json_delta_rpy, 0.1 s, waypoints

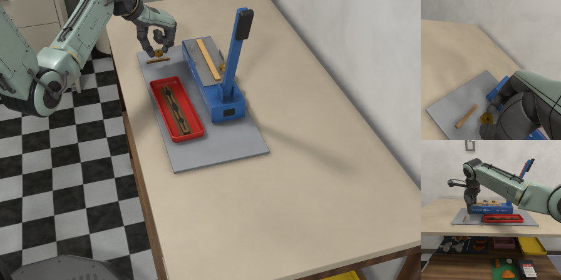R 483 405 71, 0 0 -100, 98 22 0, 10, tips 20 35 148, 21 76 150, 8 52 77, -13 50 68. Camera 263 -754 838, 22 69 -69, 95 -31 -1

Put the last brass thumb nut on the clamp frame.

{"arm": {"position": {"x": 5.2, "y": -2.0, "z": 22.3}, "rotation": {"roll": 0.0, "pitch": 0.0, "yaw": -0.1}, "grip": 0.00, "thumb": {"thumb_x": 0.8, "thumb_y": 10.9, "thumb_z": -2.8}, "index": {"index_x": 1.6, "index_y": -10.9, "index_z": -2.9}, "middle": {"middle_x": 0.0, "middle_y": 0.4, "middle_z": -0.5}, "ring": {"ring_x": 0.0, "ring_y": 0.3, "ring_z": -0.7}}}
